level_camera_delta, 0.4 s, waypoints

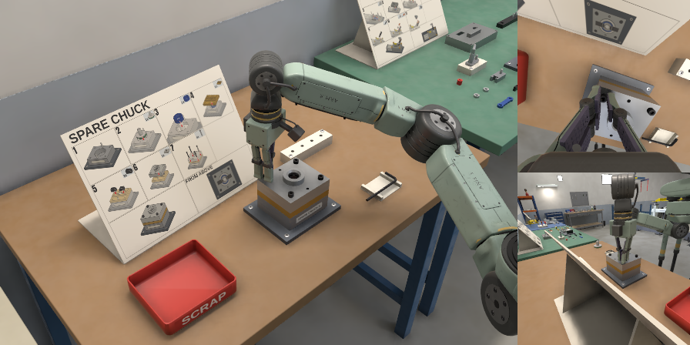R 12 758 947, 0 100 0, 49 0 87, 10. Base. Camera 880, 0 63 78, 100 1 0

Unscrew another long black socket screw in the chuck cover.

R500500500500495500490 B500500500
